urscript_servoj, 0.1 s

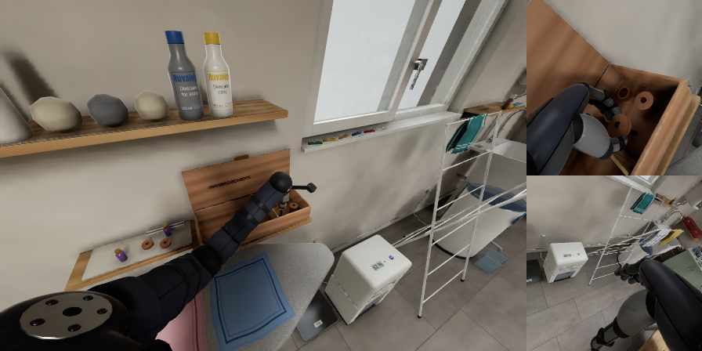R joints 43 89 19 99 93 -115 10, 334 -511 1442, 0 0 -100, 100 0 0, 96, tips 15 -12 123, 21 106 124, 4 106 125, -13 107 122, -28 104 102. L joints 40 14 -24 87 2 -89 38, 659 206 1060, 4 2 -100, -94 -33 -4, 30, tips 15 -25 124, 24 -71 125, 6 -69 125, -10 -43 56, -22 -42 50. Torso joints 851. Base. Head 26 34. Camera 130 38 1581, 74 36 -56, 44 -90 0
servoj([0.7483, 1.5477, 0.3316, 1.7362, 1.6222, -2.0029, 0.1741]) # right
rq_move(0) # right
set_thumb([0.015, -0.012, 0.123]) # right
set_index([0.021, 0.106, 0.124]) # right
set_middle([0.004, 0.106, 0.125]) # right
set_ring([-0.013, 0.107, 0.122]) # right
set_little([-0.028, 0.104, 0.102]) # right
servoj([0.7009, 0.2370, -0.4133, 1.5239, 0.0369, -1.5561, 0.6686]) # left
rq_move(174) # left
set_thumb([0.015, -0.025, 0.124]) # left
set_index([0.024, -0.071, 0.125]) # left
set_middle([0.006, -0.069, 0.125]) # left
set_ring([-0.010, -0.043, 0.056]) # left
set_little([-0.022, -0.042, 0.050]) # left
set_torso([0.851])
set_base([0.000, 0.000, 0.0000])
set_head([0.4507, 0.5991])

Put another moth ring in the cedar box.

servoj([0.6965, 0.2386, -0.4126, 1.5237, 0.0370, -1.5512, 0.6687]) # left
rq_move(213) # left
set_thumb([0.016, -0.038, 0.121]) # left
set_index([0.023, -0.064, 0.124]) # left
set_middle([0.006, -0.063, 0.123]) # left
set_ring([-0.010, -0.042, 0.056]) # left
set_head([0.4493, 0.6001])
